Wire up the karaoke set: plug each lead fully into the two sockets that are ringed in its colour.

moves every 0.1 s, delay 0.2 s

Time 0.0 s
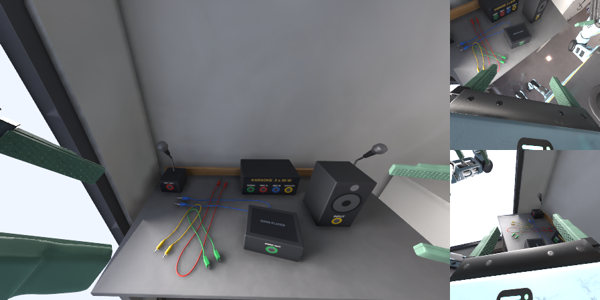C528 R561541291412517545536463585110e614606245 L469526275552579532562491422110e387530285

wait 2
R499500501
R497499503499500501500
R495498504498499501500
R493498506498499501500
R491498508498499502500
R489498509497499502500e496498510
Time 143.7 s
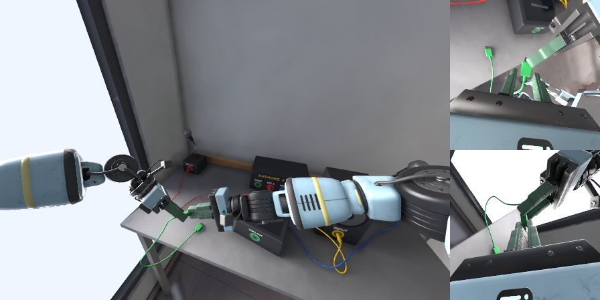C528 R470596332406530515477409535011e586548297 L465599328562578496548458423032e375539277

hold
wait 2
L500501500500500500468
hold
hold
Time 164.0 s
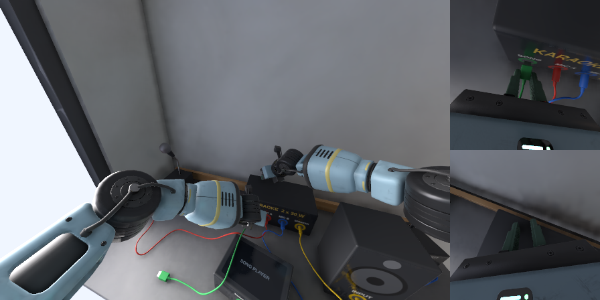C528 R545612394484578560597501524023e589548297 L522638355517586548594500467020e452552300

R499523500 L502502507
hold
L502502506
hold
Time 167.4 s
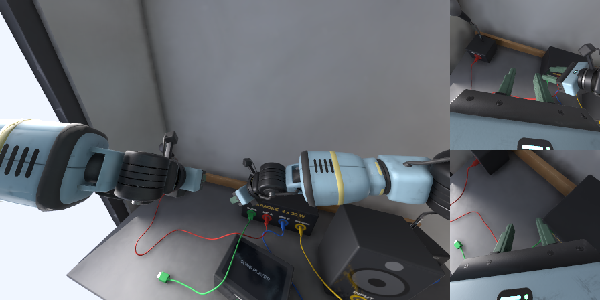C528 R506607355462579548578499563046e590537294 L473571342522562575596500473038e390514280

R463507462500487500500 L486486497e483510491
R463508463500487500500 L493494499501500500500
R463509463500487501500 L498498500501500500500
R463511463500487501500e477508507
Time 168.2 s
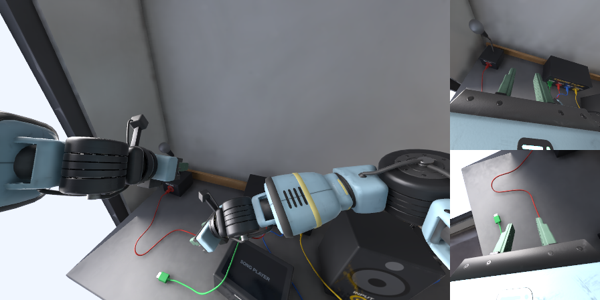C528 R473613323446578530548499588046e574542300 L463560339522556580596500474038e379515272

R473528474500492501500
R478528482500494501500
R485528488500496500500
R490522495
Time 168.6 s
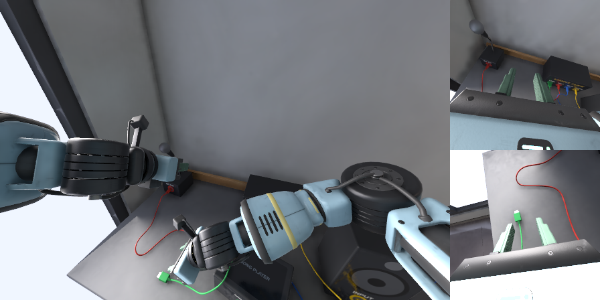C528 R460624310441578522535499594046e562551301 L463561340522556580596500474038e379515272

R494517499e492512499
R497509500e496505500
Re499501500
R500500500
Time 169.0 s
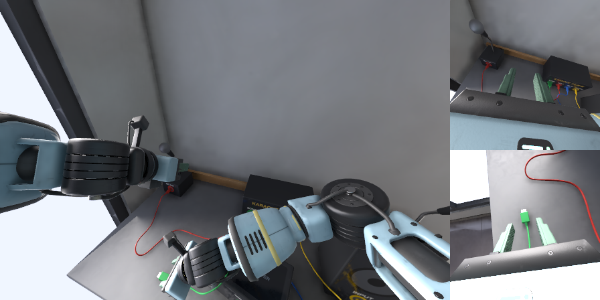C528 R455633307441578520531499595046e557559301 L463561340522556580596500474038e379515272

hold
hold
hold
hold
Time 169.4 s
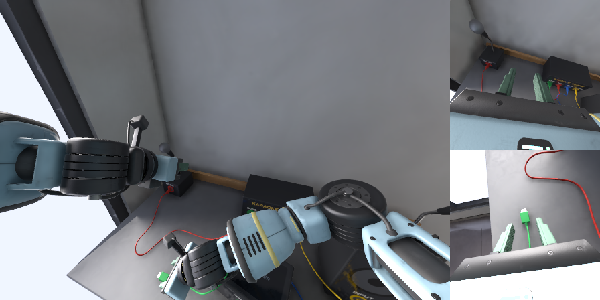C528 R454634307441578520531499595046e556559301 L463561340522556580596499474038e379515272

hold
hold
L500499498
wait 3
R493506502500499501488 L500500500
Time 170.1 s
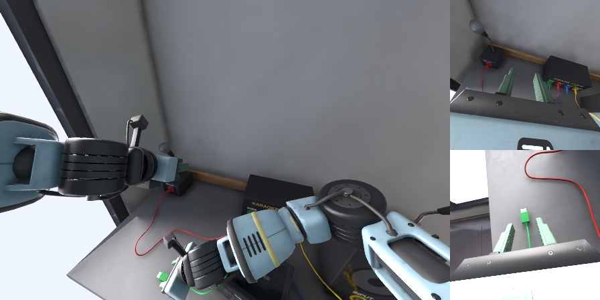C528 R454634307441578520531499595046e556559301 L463560339522556580596499474038e379515272

R487511504500498503500
R486517504
R489518503501499502500
R493517501
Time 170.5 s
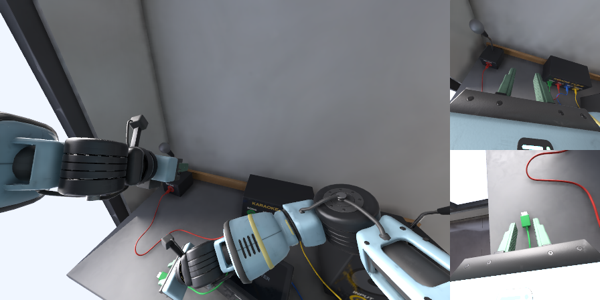C528 R451637308438576519530500595034e554562300 L463560339522556580596499474038e379515272

R497513500
R499507500e497502499
R500504501500500500466
L499501500
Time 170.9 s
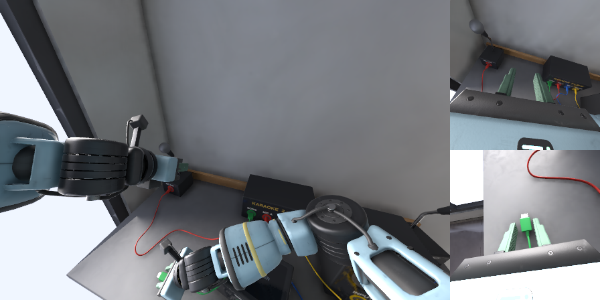C528 R448643308437575519529500596034e552568299 L463560339522556580596500474038e379515272

hold
R502504505
hold
hold
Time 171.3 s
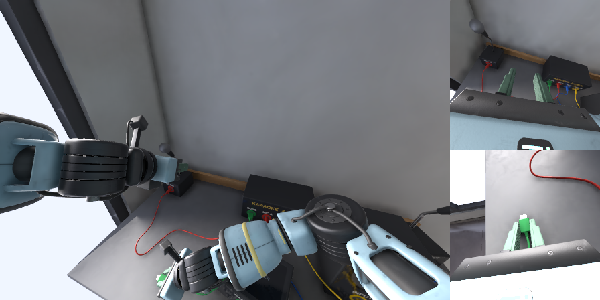C528 R448643308436575518528501596020e551567300 L463560339522556580596500474038e379516272

hold
R502493504
R502480504
R500465501e502472505
R500458500e503465505
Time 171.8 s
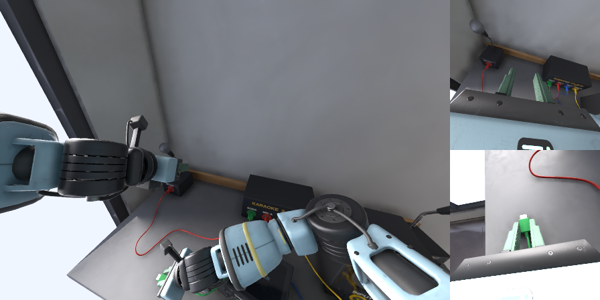C528 R449642308437575519529500596020e552567299 L463560339522556580596499474038e379515272

R500459500e503466503
R500464500
R501472500
R500480500
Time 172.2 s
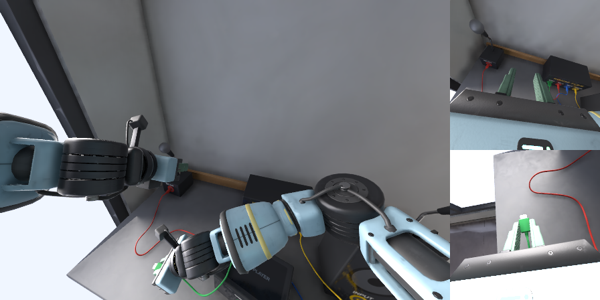C528 R448626308437575519529500596020e553554301 L463560339522556580596499474038e379515272

R500489500
hold
hold
hold
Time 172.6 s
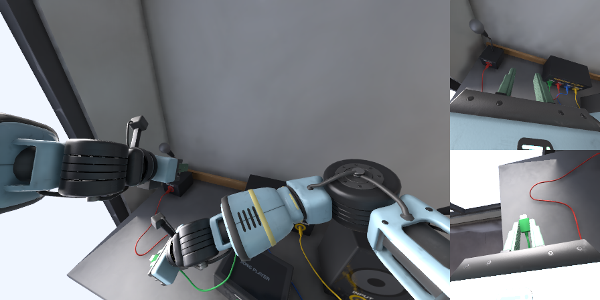C528 R448617308437575519529500596020e554547301 L463561339522556580596499474038e379516272

B498502496
B491507483
B481514466
B473521451
B467526440
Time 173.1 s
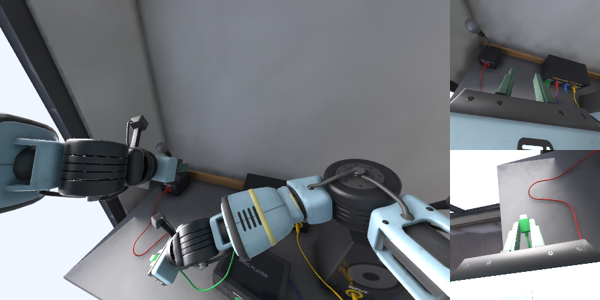C529 R448617308437575519529500596020e553547302 L463561339522556580596500474038e378515270

B464529434
B465528434
B469525441
B474521452
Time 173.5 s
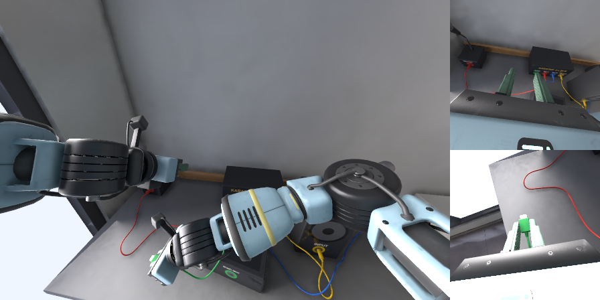C528 R448617309437575519529500596020e553548305 L463561339522556580596500474038e379515271

B482514467
B492506484
hold
hold
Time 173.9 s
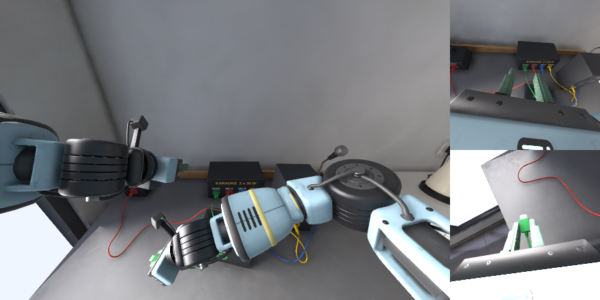C528 R449617309437575520529499596020e555548303 L463560339522556580596499474038e380516273

hold
hold
hold
hold
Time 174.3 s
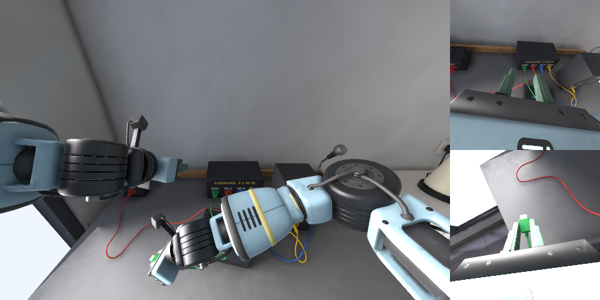C529 R448617308437575519529500596020e554548301 L463561339522556580596500474038e379515272

hold
R504490499500501500500
R509481498500503500500
R515481497500508500500
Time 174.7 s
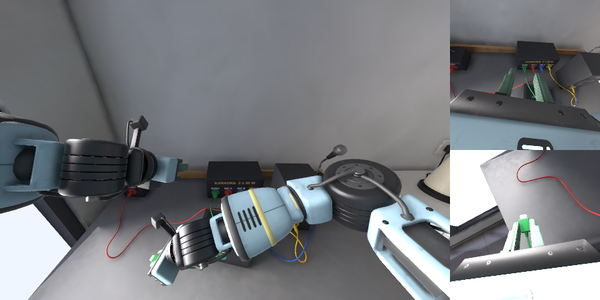C529 R449617308437575519529500596020e554547301 L463561339522556580596499474038e379515272

R519486497500514500500
R518494498500517501500e510504500
R517502498501518501500e505509500
R516507498501518501500e502514500
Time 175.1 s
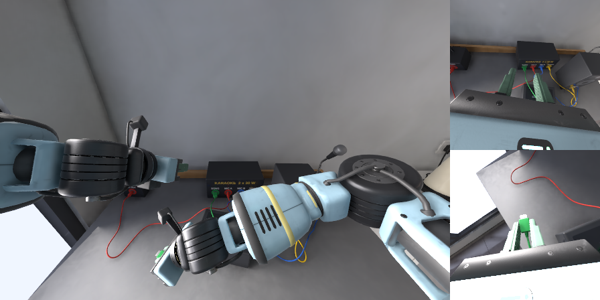C528 R455609307441575528543500590020e560545301 L463561339522556580596499474038e379516272

R515509499500518501500e499516500 L501501500
R515511499500519500500e495516500 L505506501500504500500
R516511498500519500500e494515500 L510513503500508500500
R516510498501518501500e494515499 L514520505500511500500
